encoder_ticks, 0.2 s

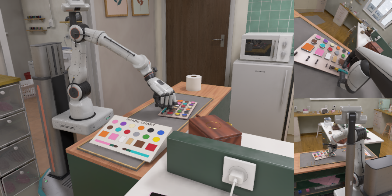R joints -7 3 117 -30 30 26, 623 57 24, 0 0 -100, 99 -16 0, 5, tips 24 48 155, 25 86 157, 9 62 101, -14 58 86, -31 56 78. Torso joints 330. Base. Camera 1099 -1121 535, -42 85 -33, 90 43 -4
1964,2081,3383,1704,2387,2348,5,24,48,155,25,86,157,9,62,101,-14,58,86,-31,56,78,330,0,0,2048

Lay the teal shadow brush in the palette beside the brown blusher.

1963,2078,3370,1686,2412,2366,7,24,46,155,24,88,157,9,61,104,-14,59,89,-30,56,80,330,0,0,2048
